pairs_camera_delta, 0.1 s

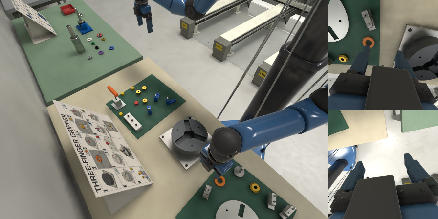R -111 -481 999, 5 57 82, -58 -65 49, 94. L 171 211 631, 5 57 82, -58 -65 49, 61. Base. Camera 763, -5 -57 -82

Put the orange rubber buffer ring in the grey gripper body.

R: position x=+0 y=+0 z=+0 | L: position x=+36 y=+30 z=+15 rotation rx=-0.2 ry=+0.0 rz=+0.0 | base forward=+0 left=+0 turn_left=+0.0
